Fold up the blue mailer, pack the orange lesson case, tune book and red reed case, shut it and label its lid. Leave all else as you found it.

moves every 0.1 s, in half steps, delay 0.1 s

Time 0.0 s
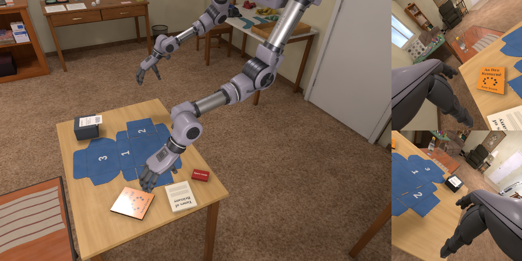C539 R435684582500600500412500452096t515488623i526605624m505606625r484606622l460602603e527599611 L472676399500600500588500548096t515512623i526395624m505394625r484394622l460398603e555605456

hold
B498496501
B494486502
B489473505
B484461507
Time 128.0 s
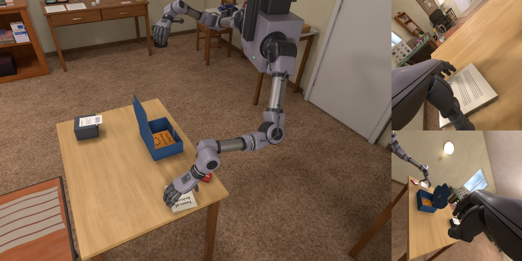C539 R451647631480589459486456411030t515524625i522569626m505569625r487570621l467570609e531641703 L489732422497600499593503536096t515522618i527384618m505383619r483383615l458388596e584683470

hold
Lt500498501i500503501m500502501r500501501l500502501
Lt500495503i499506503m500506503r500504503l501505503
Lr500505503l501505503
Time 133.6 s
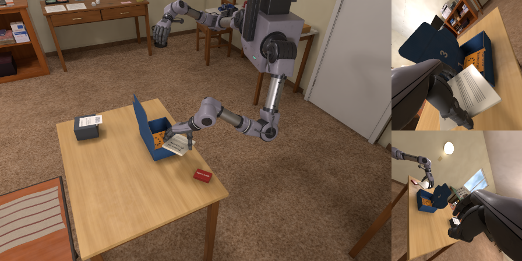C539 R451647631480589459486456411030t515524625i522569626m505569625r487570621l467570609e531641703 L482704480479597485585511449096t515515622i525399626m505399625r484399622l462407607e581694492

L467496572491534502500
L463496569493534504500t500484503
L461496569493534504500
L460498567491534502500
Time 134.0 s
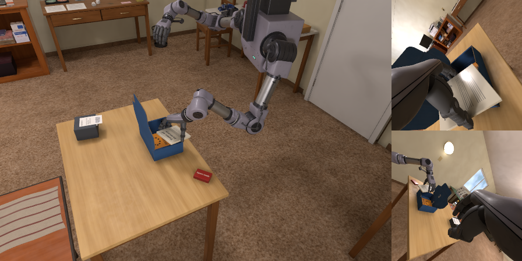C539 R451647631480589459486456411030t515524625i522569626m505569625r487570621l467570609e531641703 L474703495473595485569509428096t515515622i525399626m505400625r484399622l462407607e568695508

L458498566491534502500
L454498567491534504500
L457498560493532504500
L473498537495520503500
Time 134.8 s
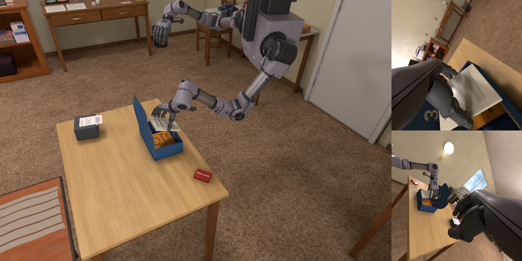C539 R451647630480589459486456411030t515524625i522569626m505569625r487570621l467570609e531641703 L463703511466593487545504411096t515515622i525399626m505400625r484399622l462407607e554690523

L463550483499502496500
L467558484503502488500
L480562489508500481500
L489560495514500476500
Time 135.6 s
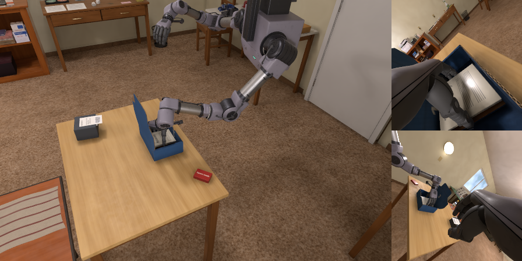C539 R451647631480589459486456411030t515524625i522569626m505569625r487570621l467570609e532641704 L455726508493600500545503411096t515515622i525399626m505400625r484399622l462407607e543683513

Lt500501500i500499500m500499500r500499500
Ll500499500
Lm500499500r500499500l500500501
Lt500499500i500499500m500499500r500499500l500499500
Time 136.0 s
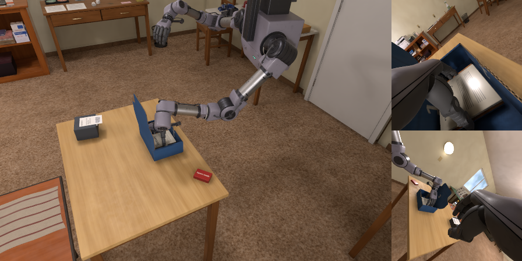C539 R451647631480589459486456411030t515524625i522569626m505569625r487570621l467570609e532641704 L456727508498600502545503411096t515517621i526397625m505398625r484398622l462406607e540681511

Lt500502499i500498499m500497500r500497500l499497499
Lt500504498i501494497m500494499r499493498l499494497
Lt500505497i501489495m500491497r499491496l498492496
Li502485492m500491496r499491496l498491495
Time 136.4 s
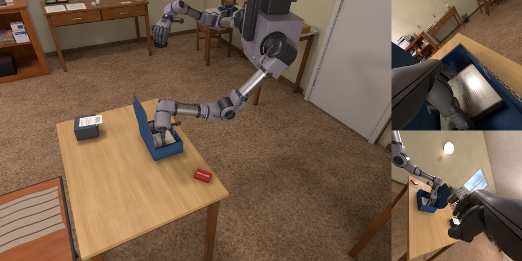C539 R451647631480589459486456411030t515524625i522569626m505569625r487570621l467570609e531641704 L456727508497600502545503411096t515519620i526396625m505393625r484393621l462404606e540681511

Lt500501499i501489494l497488493
Lt500499500
Li500496497m500499499
Li500497498l499497497
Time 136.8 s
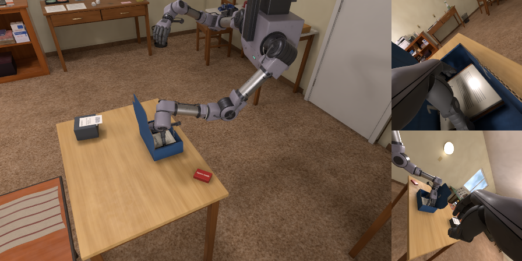C539 R451647631480589459486456411030t515524625i522569626m505569625r487570621l467570609e531641703 L456727508497600502545503411096t515520619i527388622m505386621r483386618l459393600e540681511

Li500497498
hold
Li500496497l499496497
L500494500500500502500l499496497
L503464503496500507500
L507434504493500513500l500500499
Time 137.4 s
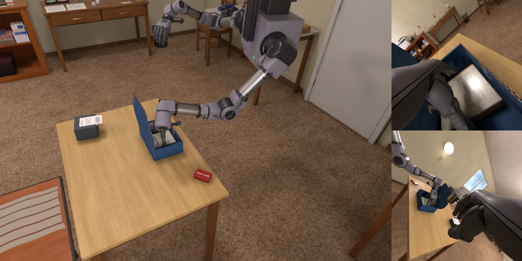C539 R451647631480589459486456411030t515524625i522569626m505569625r487570621l467570609e531641704 L456724508495600501545503411096t515520619i527388622m505386621r483386618l458390598e541682512

L509420504492500515500
L515424499492498515500t500498501i499506502m500502501r500503501l502508505
L542456462496484507500t500494503i499510504m500505503r501507503l502509506
L571488424502468499500t500491505i499508503m500508505r501509504
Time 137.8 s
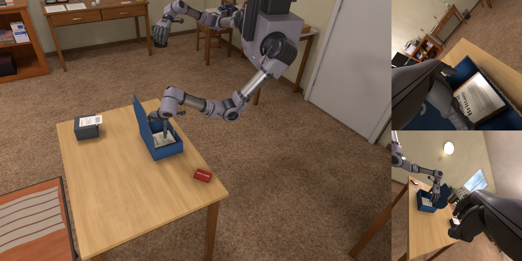C539 R451647631480589459486456411030t515524625i522569626m505569625r487570621l467570609e531641704 L458709507485599495547503412096t515519619i526393624m505387621r483387618l460397603e544684514

L588506403507460496500t500490505m500510504r501509503
L589508402507460496500t500498501i500502501m500501500r500504501
L585508407507462496500t500491502i500506501m500502500r500503500
L583506408507462496500t500499500i500500499m500502500
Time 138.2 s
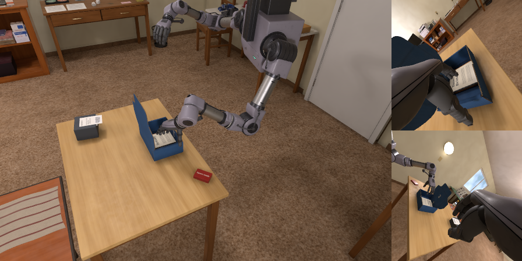C539 R451647631480589459486456411030t515524625i522569626m505569625r487570621l467570609e532640704 L479710485489599496573505432096t515510624i525401626m505394625r484397621l461401605e571691491

L586506405506460493500t500498501i500497499
L586506405505460495500m500503500
L584506405507460496500
L585510407507462496500
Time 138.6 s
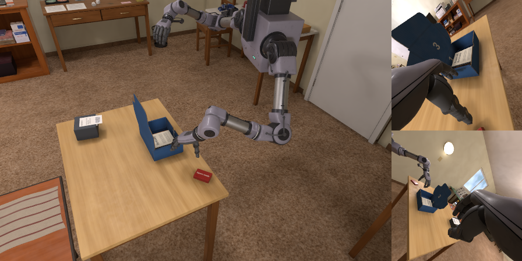C539 R451647631480589459486456411030t515524625i522569626m505569625r487570621l467570609e532640704 L498711464494600498590504457095t515508624i526398625m505398625r484398621l461401605e600678464

L572528420505466497500
L556544435505470497500
L531532464502482499500
L511512488
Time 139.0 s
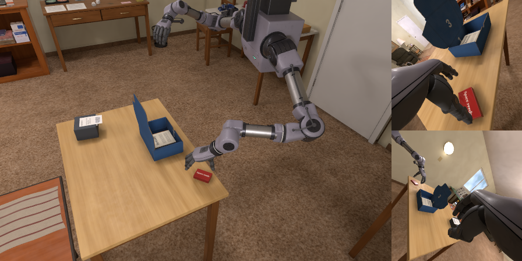C539 R451647631480589459486456411030t515524625i522569626m505569625r487570621l467570609e532641704 L511718451497600501597503477095t515508624i526398625m505398625r484398621l461401605e615659452

hold
hold
L509500490500518500500
L517500479500534500500
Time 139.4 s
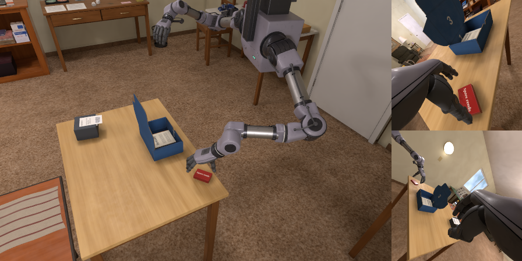C539 R451647631480589459486456411030t515524625i522569626m505569625r487570621l467570609e532641704 L511718451497600501597503476095t515508624i526398625m505398625r484398621l461401605e616659452

L513498480500526500500
L503498495500510500500
hold
hold
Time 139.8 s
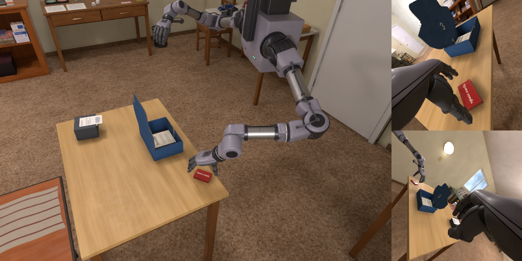C539 R451647631480589459486456411030t515524625i522569626m505569625r487570621l467570609e531641703 L513718448497600501592503461095t515508624i526398625m505398625r484398621l461401605e614652447

L500518498
L502536500
L501542504
L500538502
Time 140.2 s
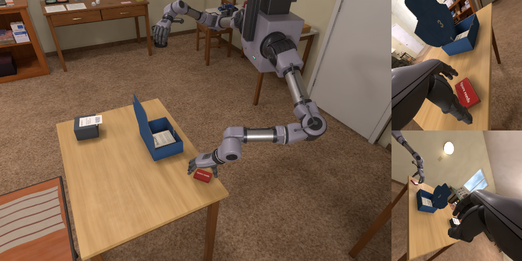C539 R451647631480589459486456411030t515524625i522569626m505569625r487570621l467570609e531641703 L513723448497600501592503461095t515508624i526398625m505398625r484398621l461401605e614657450

L500532500
L500528500
L500518500
hold
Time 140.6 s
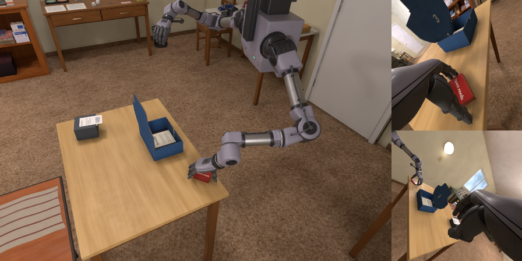C539 R451647631480589459486456411030t515524625i522569626m505569625r487570621l467570609e531641703 L513730448497600501592503461095t515508624i526398625m505398625r484398621l461401605e613666456

hold
Lt500499500i500502500m500502500r500503500
Lt500495500i499505500m500506500r501506500l500502501
Li500505500
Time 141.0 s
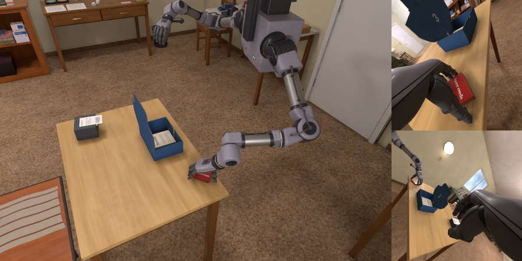C539 R451647631480589459486456411030t515524625i522569626m505569625r487570621l467570609e531641703 L513730448497600501592503461090t515506625i525401626m505400625r485401621l461401605e613666456

Lt500496500i500505500m500506500r501506500l501503501
Lt500496500i500505500m500506500r501506500l501503502
Lt500496500i500505500m500505500r501506500l500502501
Lt500496500i500505500m500505500r501506500l499497499
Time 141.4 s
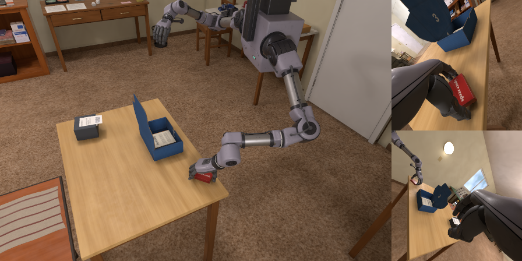C539 R451647631480589459486456411030t515524625i522569626m505569625r487570621l467570609e531641704 L513730448497600501592503461077t515500625i525408625m505408625r485409621l462405607e613666456

Lt500496500i500505500m500505500r501506500l500499500
Lt499496500i500505500m500505500r501506500l501502501
Lt500499500i500501500m500500501r500503500l501504502
Lt500492500i500502500m500501500l501506502
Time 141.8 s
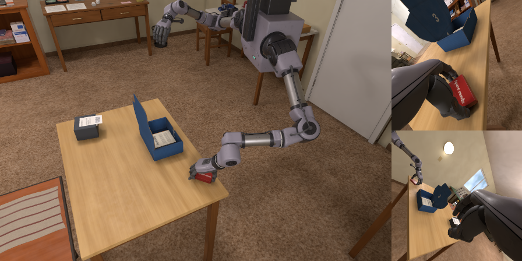C539 R451647631480589459486456411030t515524625i522569626m505569625r487570621l467570609e531641704 L513730448497600501592503461072t515499624i524411625m505411625r486416621l462406607e613666456

Lt501485501i500506501m500503500l502508502
Lt501481500i499509500m500505499l502508501
Lt501483500
Li499511500m500507500r500501500
Ll500501500
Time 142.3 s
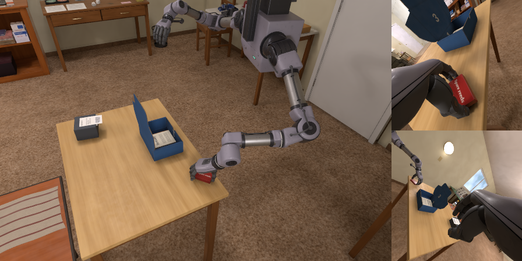C539 R451647631480589459486456411030t515524625i522569626m505569625r487570621l467570609e531641704 L513730448497600501592503461070t515496625i524411625m505410625r486416621l464416609e613666456

L500498500m500507499
L500492500
L500484500
L500472500
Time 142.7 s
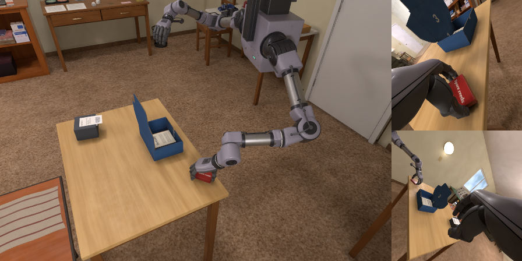C539 R451647631480589459486456411030t515524625i522569626m505569625r487570621l467570609e531641704 L513729448497600501592503461070t515496625i524411625m505411625r486416621l464417609e613666456

L500458498
L500438498
L500428498
L498450500
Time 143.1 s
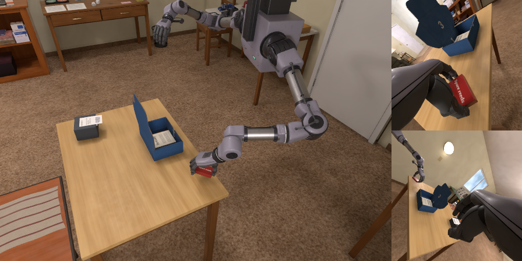C539 R451647631480589459486456411030t515524625i522569626m505569625r487570621l467570609e531641704 L513718448497600501592503461070t515496625i524411625m505411625r486416621l464417609e615655449

hold
hold
Lt502483500i499510500m500506500
L497498503500502500500
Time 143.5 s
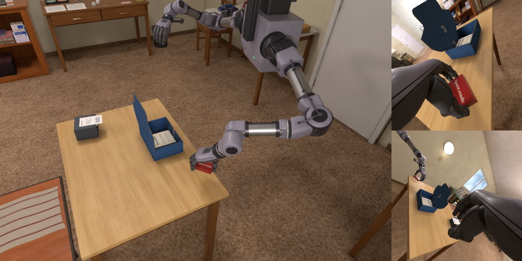C539 R451647631480589459486456411030t515524625i522569626m505569625r487570621l467570609e531641704 L513714448497600501592503461070t515496625i524411625m505411625r486416621l464417609e614645444

L472494532500508502500
L444490565497514503500
L430486582495522503500
L428482582495530505500
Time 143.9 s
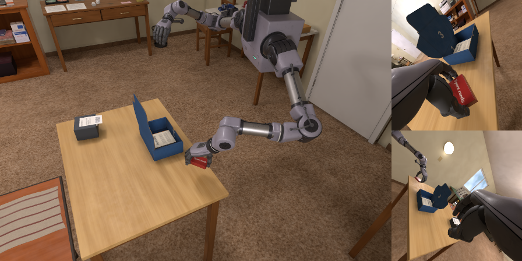C539 R451647631480589459486456411030t515524625i522569626m505569625r487570621l467570609e531641703 L505713457495600500589504454070t515496625i524411625m505411625r486416621l464417609e611660451

L431480576495532505500
L433482575493530504500
L430482578493530504500
L430482580495530505500
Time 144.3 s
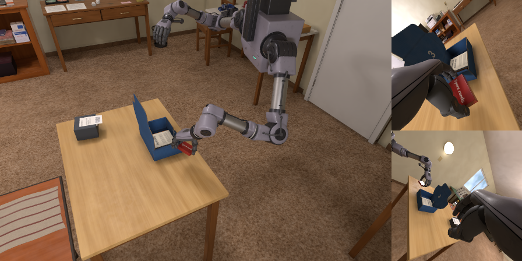C539 R451647631480589459486456411030t515524625i522569626m505569625r487570621l467570609e531641703 L488708476491600497574505432070t515496625i524411625m505411625r486416621l464417609e582687477

L431482576495532505500
L433482575495532505500
L433484577495530505500
L430488578494528507500
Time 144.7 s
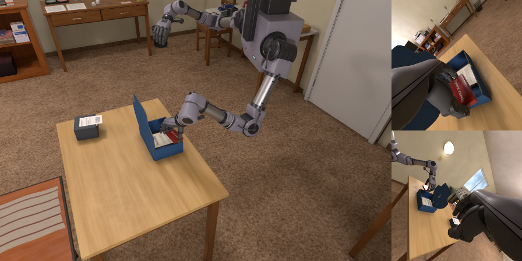C539 R451647630480589459486456411030t515524625i522569626m505569625r487570621l467570609e531641703 L473704493486599496555504417070t515496625i524411625m505411625r486416621l464417609e559689498

L431492576495522505500
L437494569498514501500
L461496542498506501500
L486498515
